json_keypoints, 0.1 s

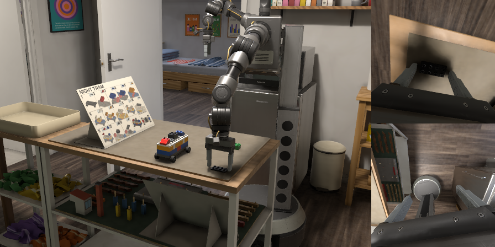R 404 -216 351, 0 0 -100, 0 -100 0, 110. L 168 825 29, 0 0 -100, 96 -27 0, 79. Base. Camera -14 2231 637, 21 -93 -29, -97 -22 0
{"right": {"points": [404.1, -215.8, 470.7, 404.2, -150.8, 350.7, 404.0, -280.8, 350.7]}, "left": {"points": [167.7, 825.0, 148.8, 215.3, 811.2, 28.9, 120.3, 837.9, 28.7]}, "base": [0.0, 0.0, 0.000]}

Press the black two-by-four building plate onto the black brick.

{"right": {"points": [404.0, -216.2, 470.7, 404.1, -151.1, 350.7, 403.9, -281.1, 350.6]}, "left": {"points": [166.9, 824.7, 142.5, 214.7, 811.0, 22.7, 119.8, 837.8, 22.4]}}
